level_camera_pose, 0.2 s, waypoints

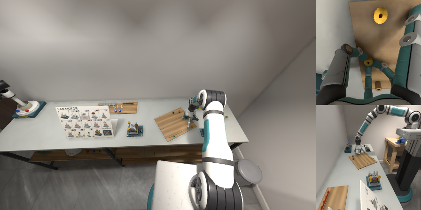R 304 948 623, 0 100 0, -87 0 49, 18, tips 0 -16 133, 112 -36 130, 10 14 133, -10 14 133, -113 -37 129. Base. Camera 1808, 0 76 65, 100 0 0
R576737406500600500413500549018t500500500i500500500m500500500r500500500l500500500 B500500500

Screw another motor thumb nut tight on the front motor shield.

R576737406500600500413500549002t500502498i501500499m499498498r501498498
